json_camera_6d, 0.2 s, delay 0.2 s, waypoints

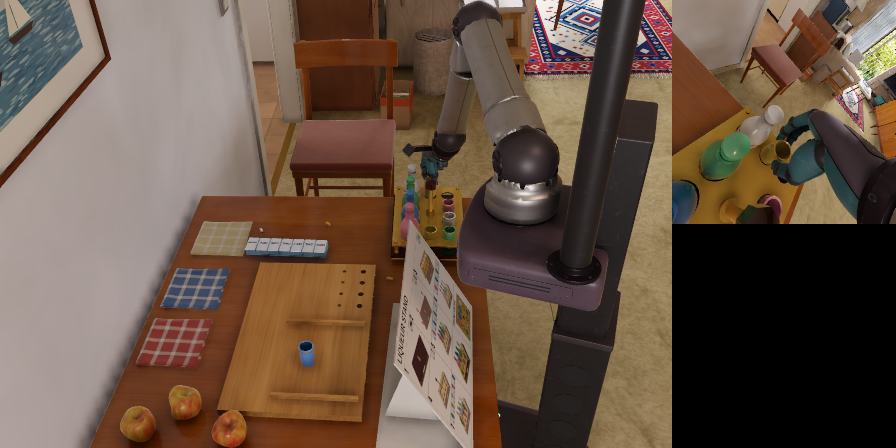R 270 -121 1939, 7 79 61, -16 -59 79, 26, tips 15 26 124, 24 68 124, 6 66 124, -10 43 56, -22 42 51. Base. Camera 1200, -7 -79 -61
{"arm": {"position": [0.270, -0.121, 1.939], "rotation": [-0.984, 0.155, -0.084, -0.161, -0.590, 0.791], "gripper": 0.026, "thumb": [0.015, 0.026, 0.124], "index": [0.024, 0.068, 0.124], "middle": [0.006, 0.066, 0.124], "ring": [-0.010, 0.043, 0.056], "little": [-0.022, 0.042, 0.051]}, "base": [0.000, 0.000, 0.000]}

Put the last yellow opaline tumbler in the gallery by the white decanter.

{"arm": {"position": [0.270, -0.117, 1.942], "rotation": [-0.984, 0.155, -0.084, -0.161, -0.590, 0.791], "gripper": 0.012, "thumb": [0.016, 0.037, 0.122], "index": [0.023, 0.063, 0.124], "middle": [0.006, 0.061, 0.123], "ring": [-0.010, 0.042, 0.056], "little": [-0.022, 0.042, 0.051]}, "base": [0.000, 0.000, 0.000]}
